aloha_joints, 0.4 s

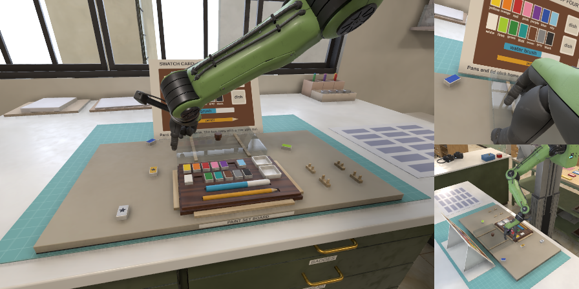R joints -28 54 88 -68 132, 278 -627 84, 24 -24 -94, -23 -96 18, 25, tips 15 19 124, 15 74 126, 6 43 74, -10 41 66. Torso joints 913. Camera 197 -80 337, -5 -90 -44, -100 4 1
[-0.489, 0.951, 1.534, -1.180, 2.299, 0.26, 0.015, 0.019, 0.124, 0.015, 0.074, 0.126, 0.006, 0.043, 0.074, -0.010, 0.041, 0.066, 0.913]

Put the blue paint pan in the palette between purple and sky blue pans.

[0.000, 0.846, 1.071, -1.163, 2.004, 0.25, 0.016, 0.019, 0.124, 0.015, 0.074, 0.126, 0.006, 0.043, 0.074, -0.010, 0.041, 0.065, 0.913]
